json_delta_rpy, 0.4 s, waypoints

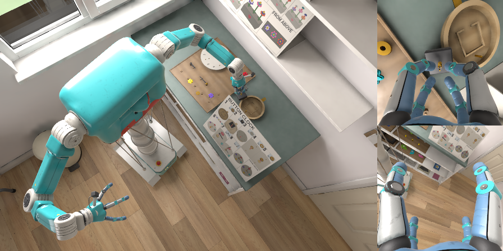R 356 -339 1233, 18 73 -66, 91 -38 -18, 126, tips 0 -73 123, 72 0 123, 0 72 123, -72 0 123. L 358 577 889, 38 2 -93, 92 14 38, 26, tips 0 19 123, 20 0 123, 0 -20 123, -20 0 123. Base. Camera 591 -180 2346, -21 24 -95, 74 67 1

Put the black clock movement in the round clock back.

{"right": {"position": {"x": 0.1, "y": 0.1, "z": 0.0}, "rotation": {"roll": 0.0, "pitch": -0.1, "yaw": 0.0}, "thumb": {"thumb_x": 0.0, "thumb_y": 0.1, "thumb_z": 0.0}, "middle": {"middle_x": 0.0, "middle_y": -0.1, "middle_z": 0.0}, "ring": {"ring_x": 0.1, "ring_y": 0.0, "ring_z": 0.0}}, "left": {"position": {"x": 9.3, "y": 0.5, "z": -26.9}, "rotation": {"roll": 0.6, "pitch": -0.5, "yaw": 0.0}, "index": {"index_x": -0.1, "index_y": 0.0, "index_z": 0.0}, "middle": {"middle_x": 0.0, "middle_y": -0.5, "middle_z": 0.0}, "ring": {"ring_x": 0.1, "ring_y": 0.0, "ring_z": 0.0}}, "base": {"forward": 0.1, "left": 0.0, "turn_left": 0.0}}
